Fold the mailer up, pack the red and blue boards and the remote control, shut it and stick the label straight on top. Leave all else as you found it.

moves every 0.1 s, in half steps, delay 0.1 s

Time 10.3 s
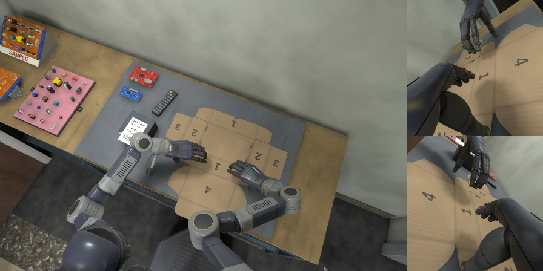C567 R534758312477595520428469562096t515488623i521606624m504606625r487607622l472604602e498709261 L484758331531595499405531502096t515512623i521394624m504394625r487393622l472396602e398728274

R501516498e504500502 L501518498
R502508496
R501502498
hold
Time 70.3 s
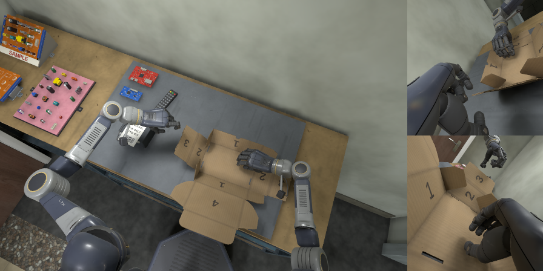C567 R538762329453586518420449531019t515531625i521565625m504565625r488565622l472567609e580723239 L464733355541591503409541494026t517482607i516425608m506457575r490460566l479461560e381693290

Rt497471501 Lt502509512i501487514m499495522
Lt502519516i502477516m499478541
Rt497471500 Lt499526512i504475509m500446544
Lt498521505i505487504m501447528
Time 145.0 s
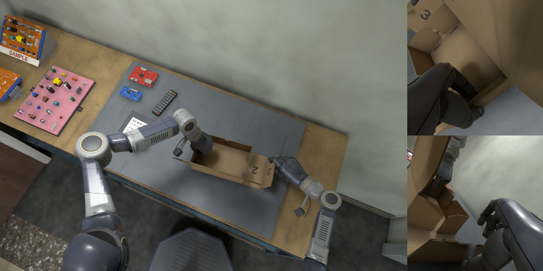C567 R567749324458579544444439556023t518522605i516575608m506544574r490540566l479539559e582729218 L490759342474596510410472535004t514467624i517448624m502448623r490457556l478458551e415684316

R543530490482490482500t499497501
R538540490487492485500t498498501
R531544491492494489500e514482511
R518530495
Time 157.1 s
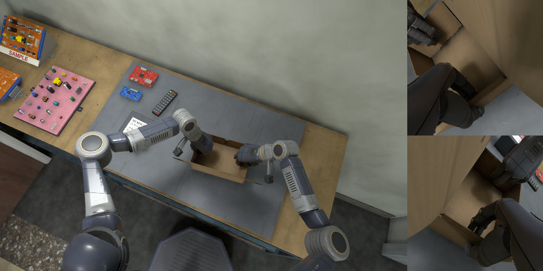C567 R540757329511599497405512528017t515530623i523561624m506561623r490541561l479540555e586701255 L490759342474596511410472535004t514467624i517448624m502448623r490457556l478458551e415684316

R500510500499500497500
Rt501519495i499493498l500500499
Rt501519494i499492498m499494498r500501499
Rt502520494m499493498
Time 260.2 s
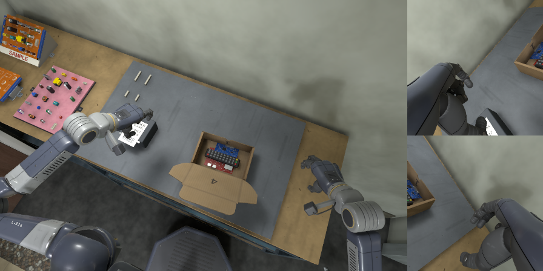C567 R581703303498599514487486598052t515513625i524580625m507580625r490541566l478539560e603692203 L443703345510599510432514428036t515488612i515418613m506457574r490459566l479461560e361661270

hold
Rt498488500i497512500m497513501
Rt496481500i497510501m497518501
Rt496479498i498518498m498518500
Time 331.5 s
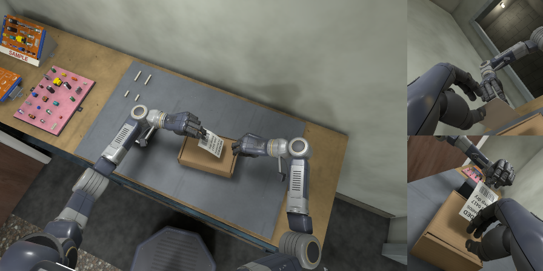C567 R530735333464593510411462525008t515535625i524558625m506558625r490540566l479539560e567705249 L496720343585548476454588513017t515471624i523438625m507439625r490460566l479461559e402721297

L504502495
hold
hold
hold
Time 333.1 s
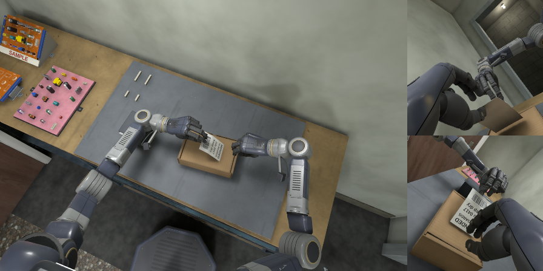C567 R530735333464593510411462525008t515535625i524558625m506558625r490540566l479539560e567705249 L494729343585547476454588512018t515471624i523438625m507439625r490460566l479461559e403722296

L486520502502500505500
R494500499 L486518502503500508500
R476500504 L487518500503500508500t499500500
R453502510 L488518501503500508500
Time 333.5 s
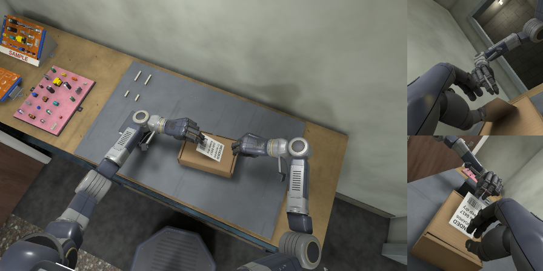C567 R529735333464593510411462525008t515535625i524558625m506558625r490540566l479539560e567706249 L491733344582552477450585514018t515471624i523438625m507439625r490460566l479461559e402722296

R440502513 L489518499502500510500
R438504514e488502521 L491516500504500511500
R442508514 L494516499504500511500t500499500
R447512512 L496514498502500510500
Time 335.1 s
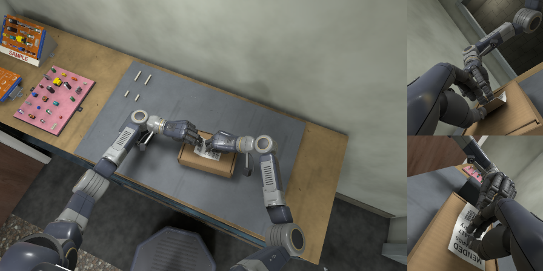C567 R506746340464593511411462525002t515541623i524558625m506558625r490540566l479539560e559711255 L490740344576561479441579516017t515471625i523438625m507439625r490460566l479461559e401721296

R514510494t499489503
R518508491t499486504
R520508490t499484505
R520508492t499482505
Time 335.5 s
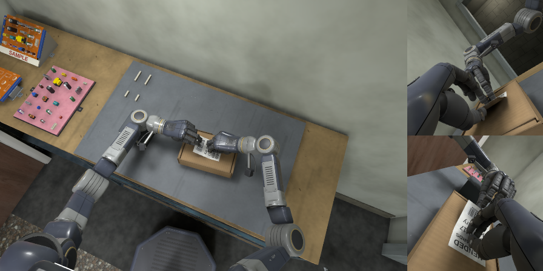C567 R508747339463592511411462525000t515544622i524558625m506558625r490540566l479539560e560712254 L489740345576561479441579516018t515472624i523438625m507439625r490460566l479461559e401721296

R514508494t499480505
Rt499478505 Lt500499500
Rt499477504
Rt499476504
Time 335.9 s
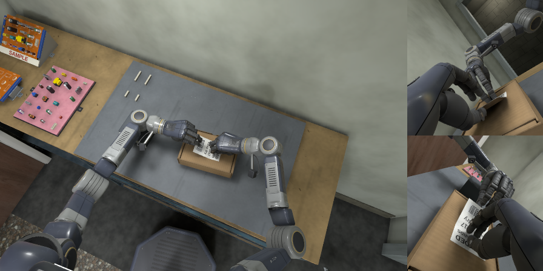C567 R510746338463592511411462525001t515542623i524558625m506558625r490540566l479539560e560712254 L489740345576561479441579516018t515472624i523438625m507439625r490460566l479461559e401721296

Rt499476504
Rt500476504
Rt500476504 L503500499
Rt500476504
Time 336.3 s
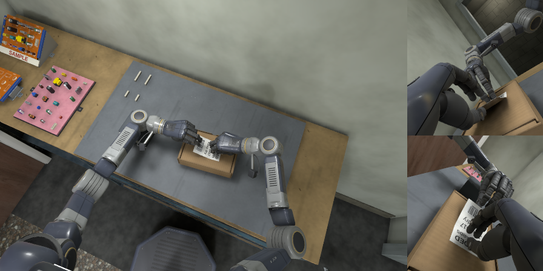C567 R510746338463592511411462525005t515539623i524558625m506558625r490540566l479539560e560712254 L489740345576561479441579516017t515471624i523438625m507439625r490460566l479461559e401721296

Rt500476504
Rt500476504
Rt500476503
Rt500476503
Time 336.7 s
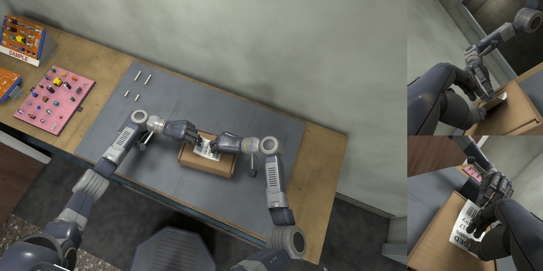C567 R510745338463592511411462525007t515537624i524558625m506558625r490540566l479539560e560711254 L489740345576561479441579516017t515471624i523438625m507439625r490460566l479461559e401721296

Rt500476503
Rt500476503 L500500500501500503500
L497500501501500507500t500499500
Rt500475503 L496498500502500510500
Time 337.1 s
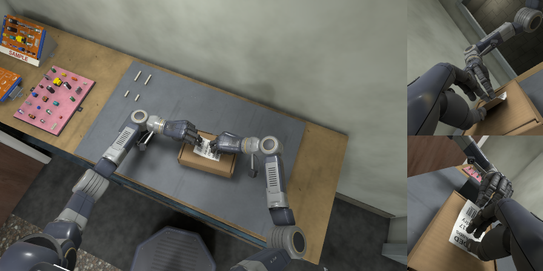C567 R510745338463592511411462525007t515536624i524558625m506558625r490540566l479539560e560711254 L489740345575562479440578517017t515471624i523438625m507439625r490460566l479461559e400721297

L496498500502500510500e488490507
L493500501503500508500t500499500
Rt500476503 L495500502503500508500t500498500
L496498500504500511500
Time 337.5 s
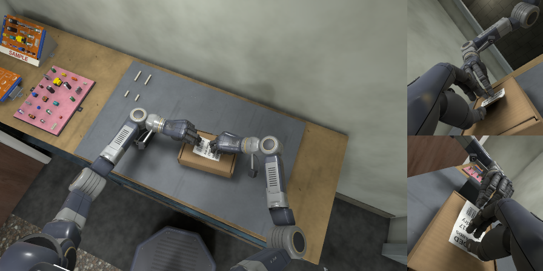C567 R510745338463592511411462525007t515536624i524558625m506558625r490540566l479539560e560711254 L488740345571568480435574518016t515470624i523438625m507439625r490460566l479461559e398720298

L496498500504500511500
L496500500502500510500
L496500500502500510500
Rt501477502 L496500500502500510500
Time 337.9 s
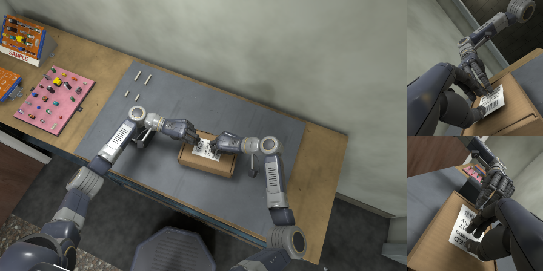C567 R510745338463592511411462525007t515536624i524558625m506558625r490540566l479539560e560711254 L486740345565573482429568519015t515468624i523438625m507439625r490460566l479461559e396719298

L496500500502500510500
L497500501503500508500
hold
hold
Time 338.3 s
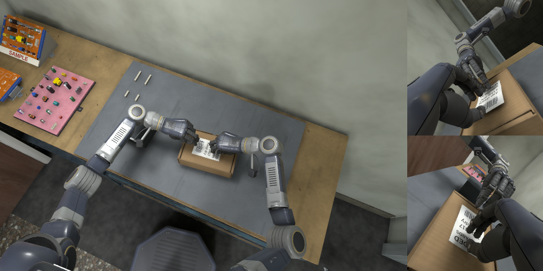C567 R510745339463592511411462525008t515536623i524558625m506558625r490540566l479539560e560711254 L485741346561578483425563520015t515468624i523438625m507439625r490460566l479461559e395718299

hold
Rt501478504 L479480503
R504514495 L454460509499498502500
R500502496t501478504 L439448506499490506500
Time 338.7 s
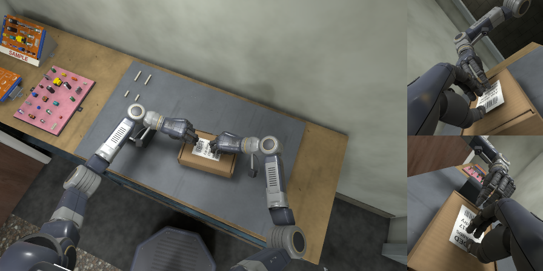C567 R510745339463592511411462525007t515536623i524558625m506558625r490540566l479539560e560711254 L482738347560578484425563521015t515468624i523438625m507439625r490460566l479461559e392717299

R495492497t500479503 L435448497500482513500e434496481
R487486500 L437452492500476518500e428496474
R474486503t500488501 L442456487499472520500e433496472
R461490508t500497501 L443460484499472520500
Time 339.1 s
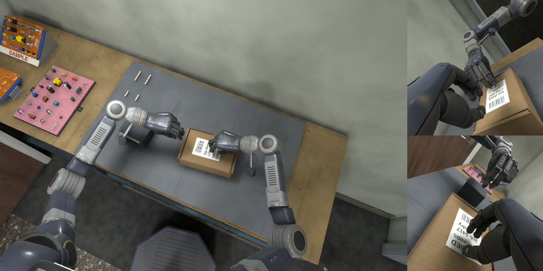C567 R508743339464593510411463525025t515519627i524558625m506558625r490540566l479539560e560710255 L468727347554584492416554508015t515468624i523438625m507439625r490460566l479461559e377717293

R450492511t500511499 L443460485501472521500
R446494511t500517498e486494524 L443460485501470521500
R447496512t499516497e486492524 L444460486499472520500
R448498510 L449464486499474520500
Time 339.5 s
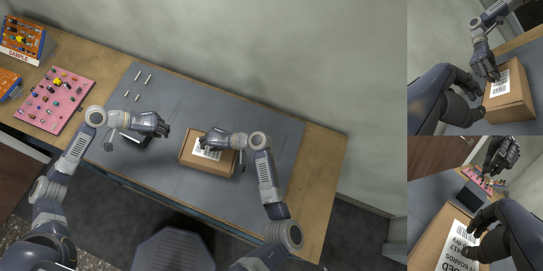C567 R498742342464593510411463525017t515526626i524558625m506558625r490540566l479539560e558710258 L456720345542591502410542491015t515468624i523438625m507439625r490460566l479461559e367715289

R453500510t500504499 L456468490498476517500
R465508508 L475480492499486511500
R480518504500500500500
R493522501 L501500498
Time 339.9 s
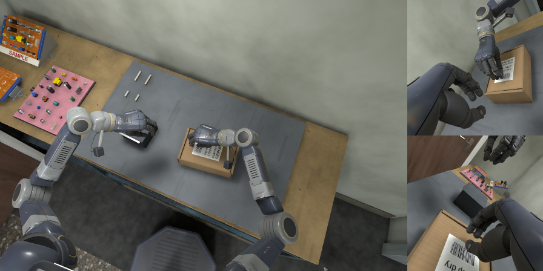C567 R488743344464593510411463525008t515535624i524558625m506558625r490540566l479539560e553710263 L446713343530595508408531476015t515468624i523438625m507439625r490460566l479461559e360710287

R499522497
R502514496
hold
R507508495
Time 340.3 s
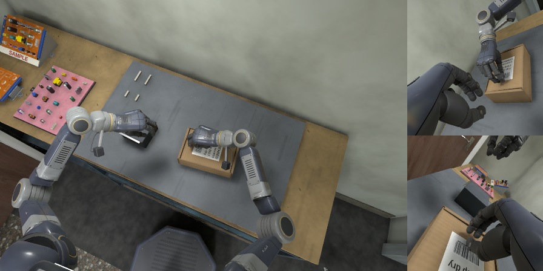C567 R488746345464593510411462525004t515539623i524558625m506558625r490540566l479539560e553711263 L447713343530595508408531476015t515468624i523438625m507439625r490460566l479461559e360710287

R520508492t500495502
R528506489t500493502
R530504488t500490503e513496491
R530504488t499488503
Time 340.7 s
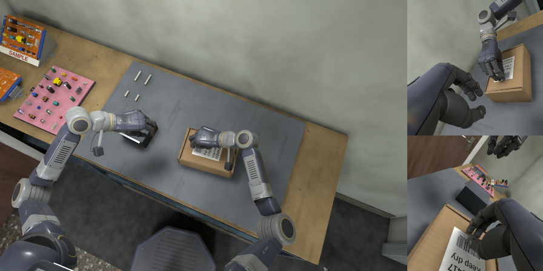C567 R491746344464593510411462525001t515542622i524558625m506558625r490540566l479539560e554712261 L446714343530595508408531476015t515468624i523438625m507439625r490460566l479461559e360710287

R529504490t499487503
R529504490t499485504
R531504491t499485504
R532506489t499484504
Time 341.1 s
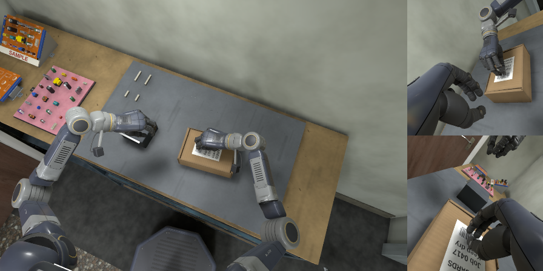C567 R497746342464593510411462525003t515540623i524558625m506558625r490540566l479539560e556712258 L446714343530595508408531476015t515468624i523438625m507439625r490460566l479461559e360710287

R532506489t499484503
R530508488
R532508489t500483503
R531508491
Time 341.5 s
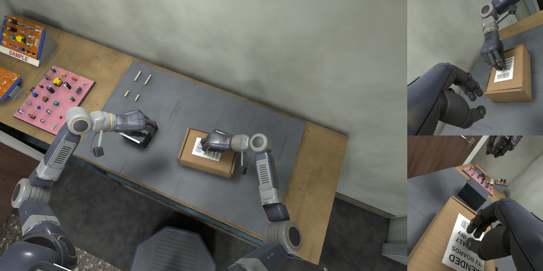C567 R503746340464593510411462525005t515538624i524558625m506558625r490540566l479539560e558712256 L446714343530595508408531476015t515468624i523438625m507439625r490460566l479461559e360710287

R531508491t500483503
R532508489t499482503e509496491
R530506488e511494492
R524490492t499482503e511490496
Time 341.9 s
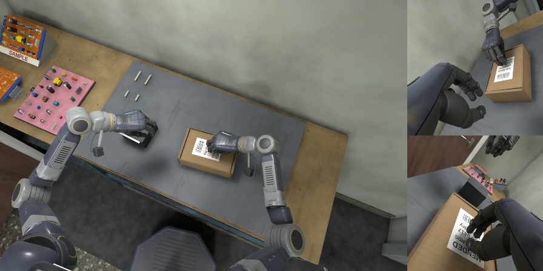C567 R508745339463592510411462525007t515537624i524558625m506558625r490540566l479539560e560711254 L446714343530595508408531476015t515468624i523438625m507439625r490460566l479461559e360710287

R516476494
R507480495
Rt500506499
Rt501513498
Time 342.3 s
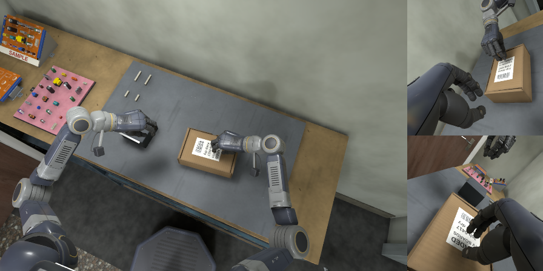C567 R511742338464593510411463525023t514520627i524558625m506558625r490540566l479539560e562710254 L447714343530595508408531476015t515468624i523438625m507439625r490460566l479461559e360710287

R499498497t501514498
hold
Rt500504499
R501482498t500493499i500509500m500509500 Lt500509500i500491500m500491500
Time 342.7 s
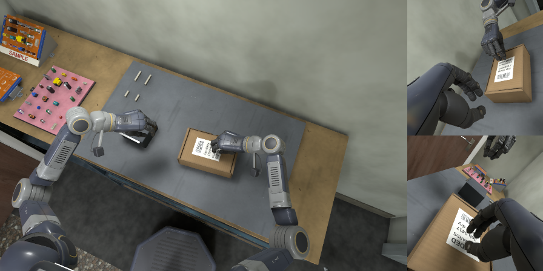C567 R511742338464593510411463525009t515534625i524558625m506558625r490540566l479539560e562710254 L447714343530595508408531476015t515468624i523438625m507439625r490460566l479461559e360710287

R501450498t500483500i500517500m500518500 Lt500517500i500483500m500482500
R508430488499506497500t500476500i500523500m500523500 Lt500522500i500478500m500477500
R519426474497516496500t500480500i500519500m500520500e535474470
R530436461496526494500i500512500
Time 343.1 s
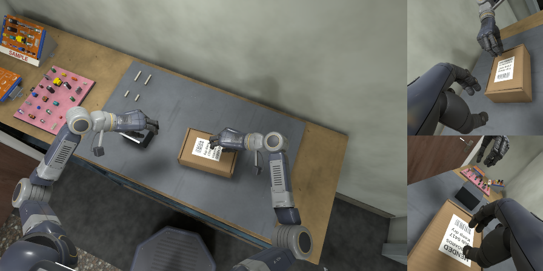C567 R512731337466593511411464528047t515516625i524578626m506578625r490540566l479539560e566705251 L446714343530595508408531476052t515486625i523419625m507419625r490460566l479461559e360710287

R539454452494532490500i500505500m500505500
R542466449494534490500
R542470449494534490500
R542470449494534490500
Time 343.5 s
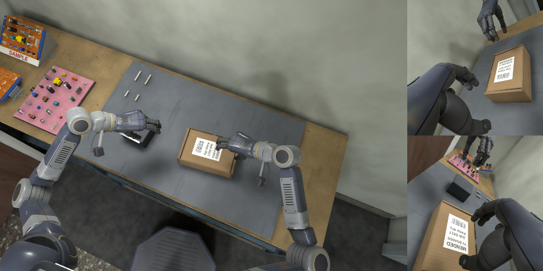C567 R520722328474596514417471548062t515508624i524585626m506586625r490540566l479539560e572703239 L447713343530595508408531476062t515492624i523415625m507414625r490460566l479461559e360710287

R542470449494534490500e522476435
R539470452493532492500e520472441
R537472456493530492500e515472450
R527480467495522493500e510478465
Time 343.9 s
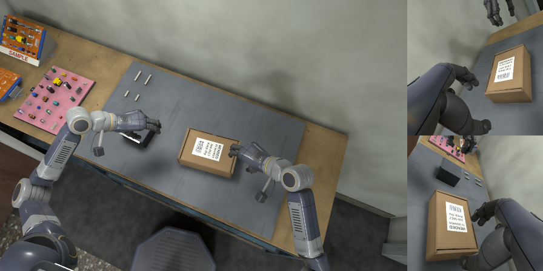C567 R531715316485598514433480571063t515508624i524585626m506586625r490540566l479539560e578697222 L447714343530595508408531476062t515492624i523415625m507414625r490460566l479461559e360710287

R512490484497510496500
hold
hold
hold
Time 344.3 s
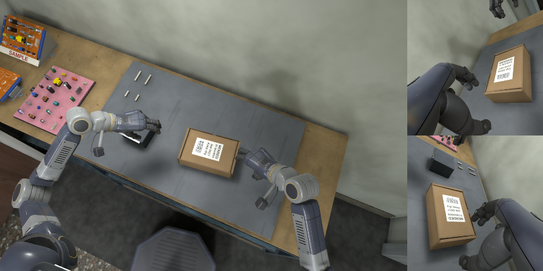C567 R534713313489598514438483576063t515508624i524585626m506586625r490540566l479539560e578696219 L447714343530595508408531476062t515492624i523415625m507414625r490460566l479461559e360710287

hold
hold
L497498496
L497498496
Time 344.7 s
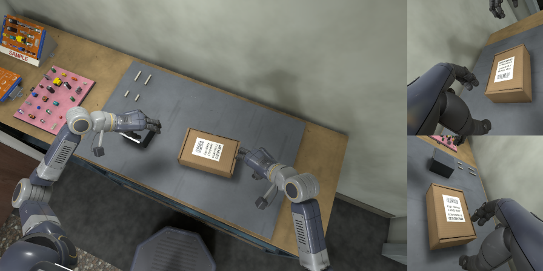C567 R534713313489598513438483576063t515508624i524585626m506586625r490540566l479539560e578696219 L447714343530595508408531476062t515492624i523415625m507414625r490460566l479461559e360710287

L497498496
hold
hold
hold
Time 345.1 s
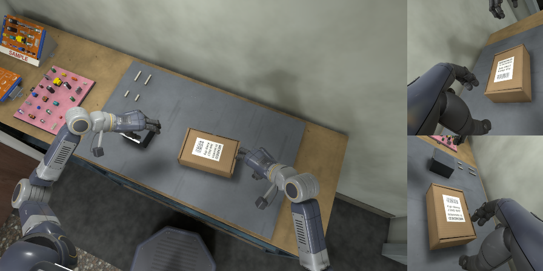C567 R534713313489598513438483576063t515508624i524585626m506586625r490540566l479539560e578696220 L446713343530595508408531476062t515492624i523415625m507414625r490460566l479461559e360710287

hold
hold
hold
hold
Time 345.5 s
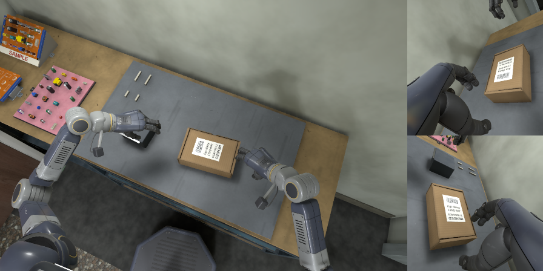C567 R534713313489598513438483576063t515508624i524585626m506586625r490540566l479539560e578696220 L446713343530595508408531476062t515492624i523415625m507414625r490460566l479461559e360710287

done
